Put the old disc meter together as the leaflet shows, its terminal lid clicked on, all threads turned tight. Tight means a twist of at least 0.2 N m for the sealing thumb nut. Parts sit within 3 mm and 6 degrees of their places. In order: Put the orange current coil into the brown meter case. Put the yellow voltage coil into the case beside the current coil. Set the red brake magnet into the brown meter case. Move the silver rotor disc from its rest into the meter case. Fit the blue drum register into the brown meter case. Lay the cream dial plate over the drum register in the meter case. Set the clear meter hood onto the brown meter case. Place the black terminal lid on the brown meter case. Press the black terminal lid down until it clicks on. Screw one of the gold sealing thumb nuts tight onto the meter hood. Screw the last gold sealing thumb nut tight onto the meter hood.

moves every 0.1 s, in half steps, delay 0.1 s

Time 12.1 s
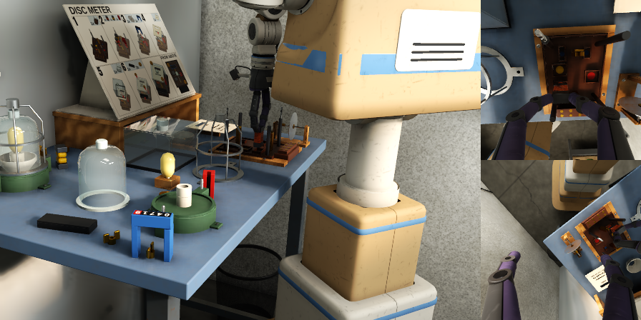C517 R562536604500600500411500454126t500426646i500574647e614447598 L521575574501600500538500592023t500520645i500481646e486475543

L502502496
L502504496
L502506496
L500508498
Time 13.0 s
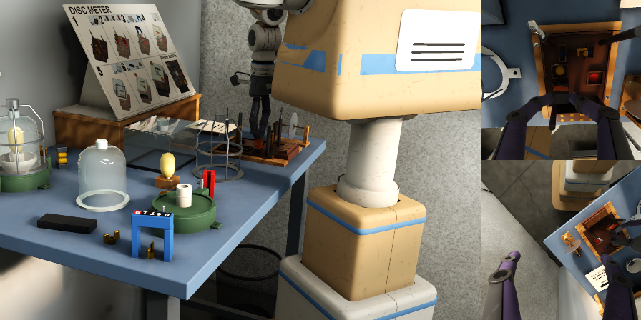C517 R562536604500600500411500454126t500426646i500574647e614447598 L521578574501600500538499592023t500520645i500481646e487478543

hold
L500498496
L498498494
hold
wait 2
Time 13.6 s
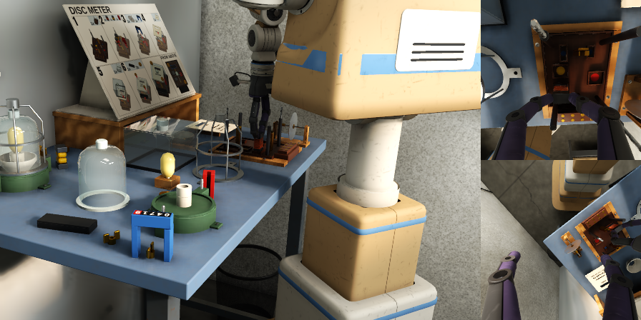C517 R562536604500600500411500454126t500426646i500574647e614447598 L521578573501600500538499592023t500520645i500481646e486478543

Lt500494498i500509497
Lt500501500i500501500
Lt500502500i500498500
Lt500503500i500496500
Lt500503500i500496500
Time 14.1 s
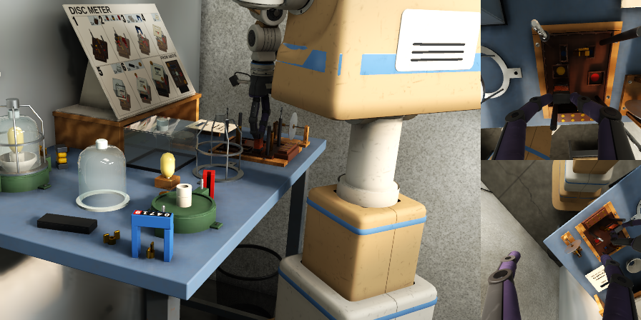C517 R562536604500600500411500454126t500426646i500574647e614447598 L521578573501600500538499592027t500523646i500479646e486477543

hold
Li500497500
Lt500501500
Lt500501500i500498500
Lt500501500
hold
Lt500501500
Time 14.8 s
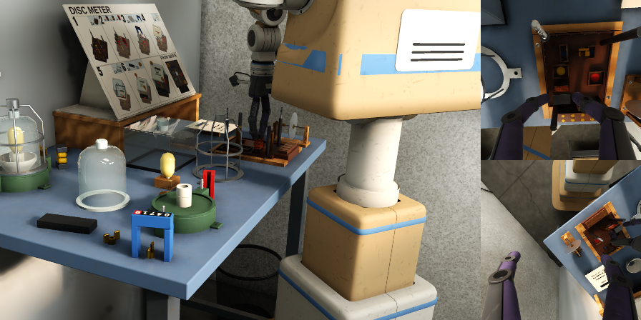C517 R562536604500600500411500454126t500426646i500574647e614447598 L521578573501600500538499592036t500526646i500474646e486478543

hold
L502488498
L502470498
L498444496
L492418494500498500500
L473404489500494500500t500502500i500498500
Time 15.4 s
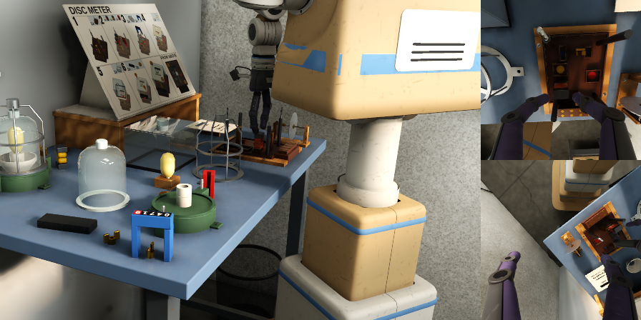C517 R562536604500600500411500454126t500426646i500574647e614447598 L521573573501600500538499592036t500527646i500474646e486474542

L447402479500488500500
L418424468500480500500
L394454459498476500500
L382482456498474500500
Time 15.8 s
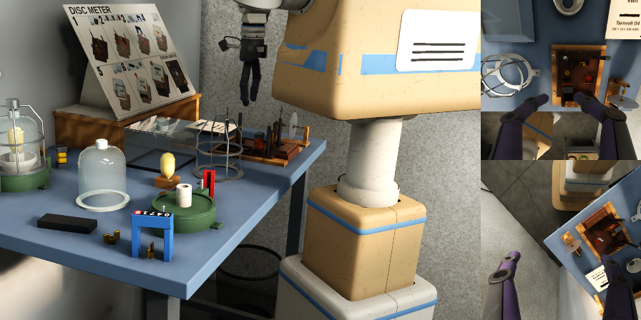C517 R563536604500600500411500454126t500426646i500574647e614447598 L511555570501600501531498595040t500529646i500473646e476462534

L380496456498472500500e424498434
L376502456498472502500e428504430
L380504456498472502500e438506431
L377504454500472502500e444510429
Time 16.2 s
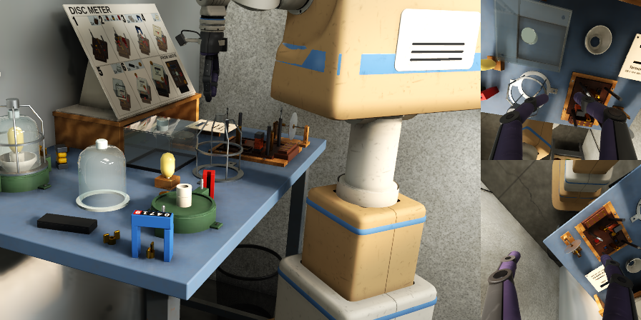C517 R562536604500600500411500454126t500426646i500574647e614447598 L483553561501600500510499600040t500529646i500472646e456461515

L380502456500472502500e452510430
L382502456500472502500e461514436
L382502458500472502500e469512444
L380502458500472502500
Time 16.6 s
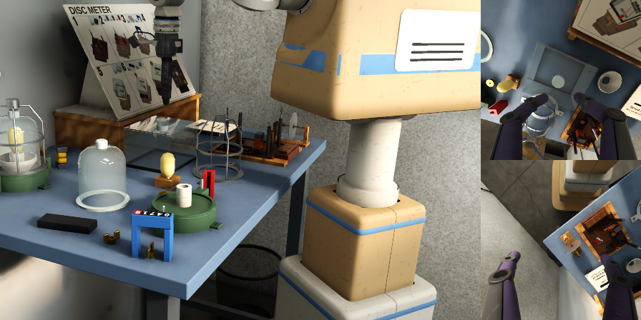C517 R562536604500600500411500454126t500426646i500574647e614447598 L461554553501600501492499600040t500529646i500472646e448463504

L382502458498474502500
L384502458498474502500
L382502456500472502500
L382504456500472504500
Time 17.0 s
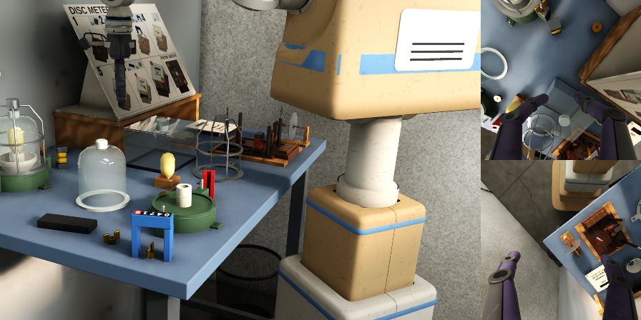C517 R562536604500600500411500454126t500426646i500574647e614447598 L433555543501600500471500596040t500529646i500472646e443466492

L380508456500472504500
L398524465498476502500
L431552478498484502500e498556532
L463564488500492504500e497562524
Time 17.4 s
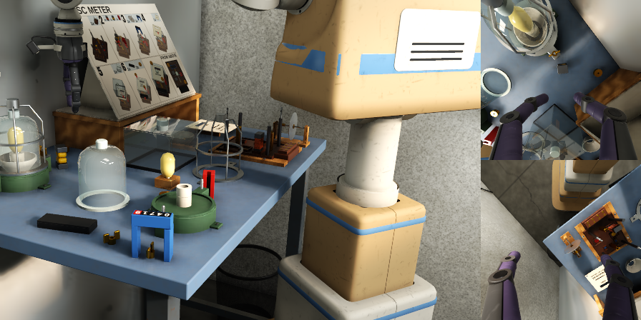C517 R562536604500600500411500454126t500426646i500574647e614447598 L412558535501600500455500589040t500529646i500472646e442470493

L488556495
L500532498
L506512500
hold
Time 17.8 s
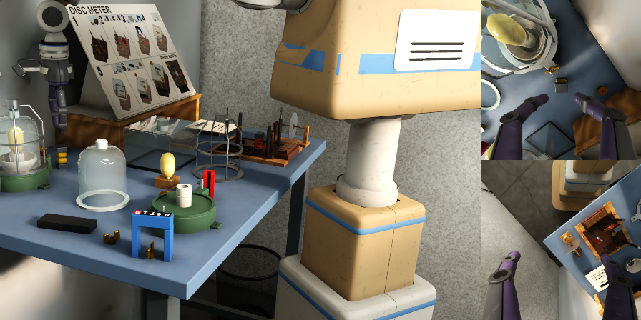C517 R562536604500600500411500454126t500426646i500574647e615447599 L406570534500600500452500588040t500529646i500472646e441480496

hold
hold
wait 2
L506496500
L508496500
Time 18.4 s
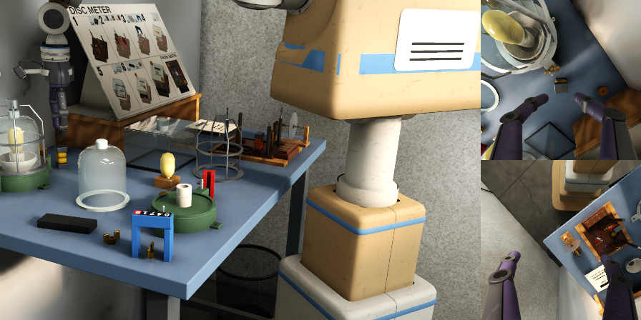C517 R562536604500600500411500454126t500426646i500574647e614447598 L406570534500600500452500588040t500529646i500472646e441479496

hold
hold
hold
L504510500500494500500
L502524500500490500500
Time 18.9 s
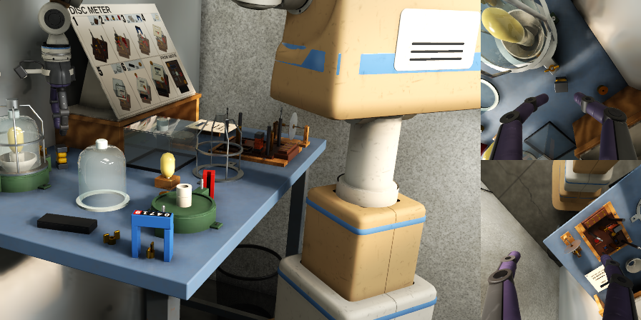C517 R562536604500600500411500454126t500426646i500574647e614447598 L407571534500600500451500587040t500529646i500472646e441480496

L502534500500490500500
L502538498500494500500e505540518
L504536498
L504528498
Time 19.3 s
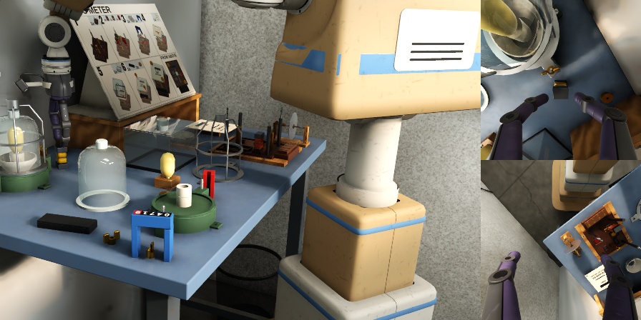C517 R562536604500600500411500454126t500426646i500574647e614447598 L407578534500600500446500584040t500529646i500472646e442485498

L504514498
hold
hold
Lt500495500i500505500
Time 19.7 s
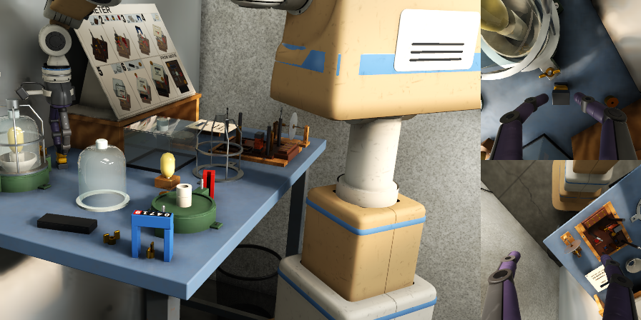C517 R562536604500600500411500454126t500426646i500574647e615447598 L407581534500600500446500584040t500529646i500472646e442488499

Lt500489500i500511500
Lt500494500i500504500
Lt500497499i500506499
Lt500493497i500512496
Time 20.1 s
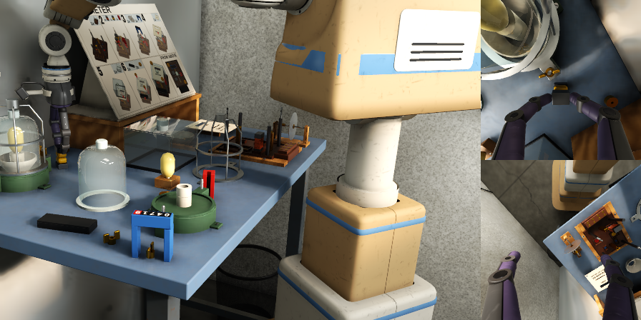C517 R562536604500600500411500454126t500426646i500574647e614447598 L407581534500600500446500584024t500521645i500481646e442488499

Lt500488496i500519493
Li500517494
Lt500488496i500517494
Lt500488496
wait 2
L504478498
L504456498
L506424500
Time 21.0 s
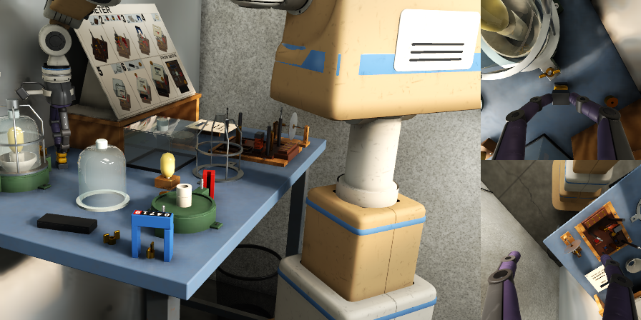C517 R562536604500600500411500454126t500426646i500574647e615447598 L407581534500600500446500584023t500520645i500481646e442487498

L512400501
L526384507500506500500
L547384514500514500500
L575402526498524500500e512432495
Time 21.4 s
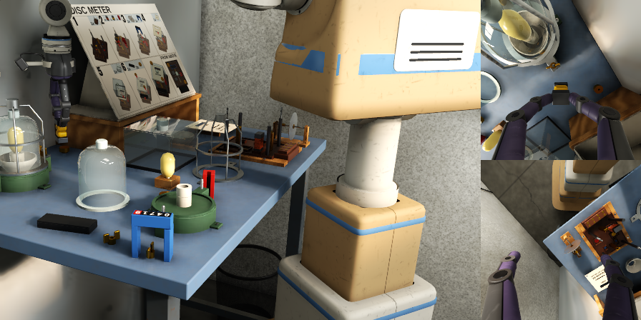C517 R562536604500600500411500454126t500426646i500574647e615447598 L408563535500600501447499585023t500520645i500481646e441477494

L600430535498532498500e516436505
L618462542498538498500
L625482548498540498500
L621494556500540498500e523478549
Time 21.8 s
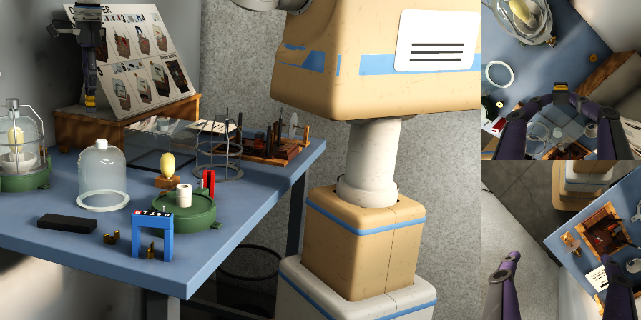C517 R562536604500600500411500454126t500426646i500574647e615447598 L426548542499600500466499594023t500520645i500481646e443465492

L615498564500542498500e531476564
L610498572500542498500
L604496583500542498500
L597496591500540498500
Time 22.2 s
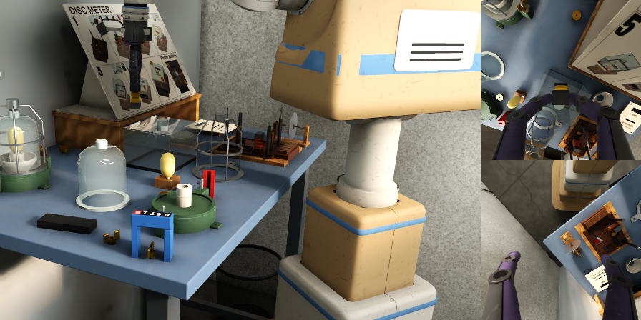C517 R562536604500600500411500454126t500426646i500574647e614447598 L448548555499600500494500600023t500520645i500481646e449461504

L589498598500540500500
L583506600500540500500
L579516596502538500500
L562542573502530500500
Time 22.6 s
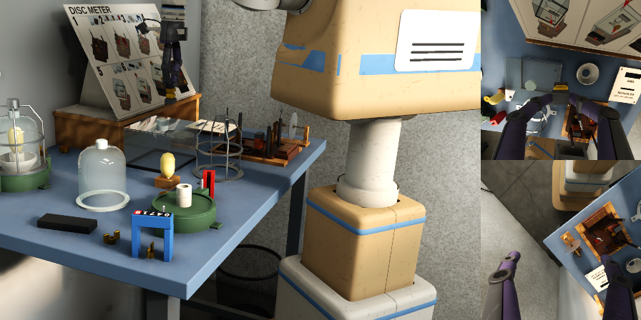C517 R562536604500600500411500454126t500426646i500574647e614447598 L466549575499600499523501597023t500520645i500481646e462461523

L541562548502520500500
L519562523502510500500
L504546506
L500522498502500500500
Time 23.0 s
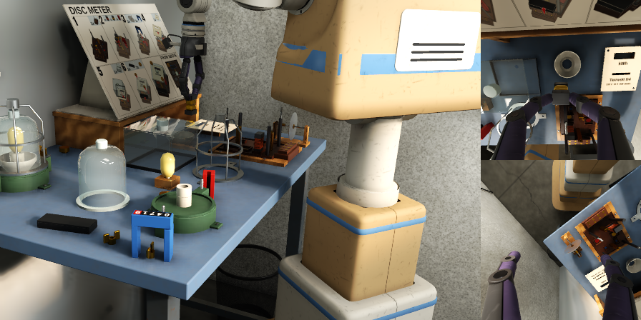C517 R562536604500600500411500453126t500426646i500574647e614447598 L476560587500600499538501592023t500520645i500481646e474470535

L500506496
hold
hold
hold
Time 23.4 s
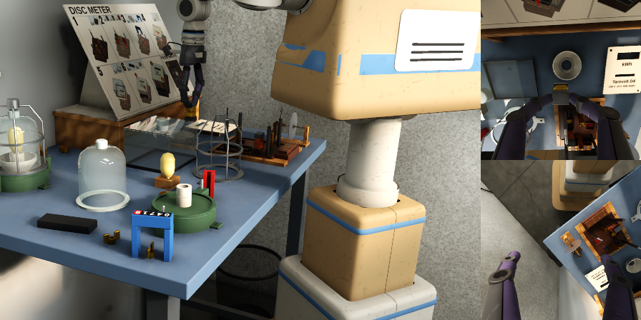C517 R562536604500600500411500454126t500426646i500574647e614447598 L476563587500600500538501592023t500520645i500481646e473472536

hold
L500496496
L498496494
hold
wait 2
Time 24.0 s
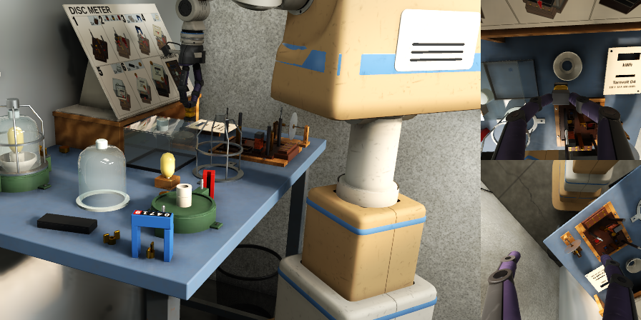C517 R562536604500600500411500454126t500426646i500574647e614447598 L475563586500600500538500592023t500520645i500481646e473472535

B501497503
B502488514
B505475529
B509463543
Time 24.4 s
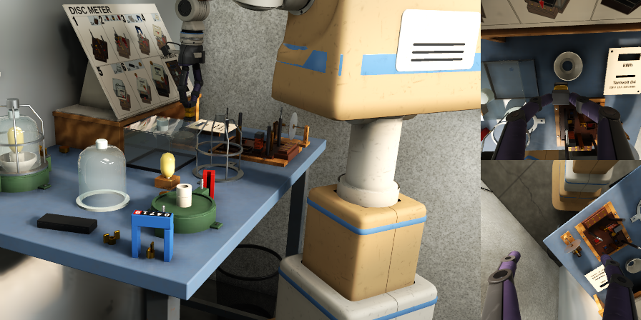C517 R561536605500600500413500451126t500426646i500574647e615447603 L475563585500600500536500593023t500520645i500481646e476472534

B512452555
B514444565
B517437574
B517436574
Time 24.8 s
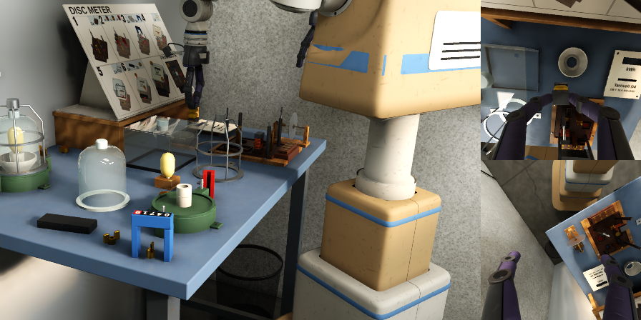C517 R561536615500600500420500440126t500426646i500574647e614447618 L478563583500600500523500597023t500520645i500481646e484472533

B518434576
B516439572
B514446564
B511455553
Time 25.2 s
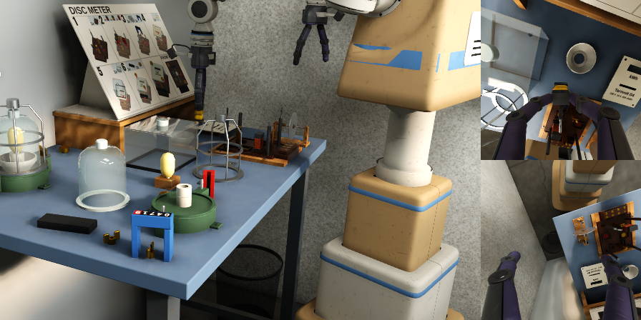C517 R556536630500600500436500423126t500426646i500574647e605447646 L483563580500600499499501600023t500520645i500481646e502472531

B508466539
B505479524
B502492509
hold
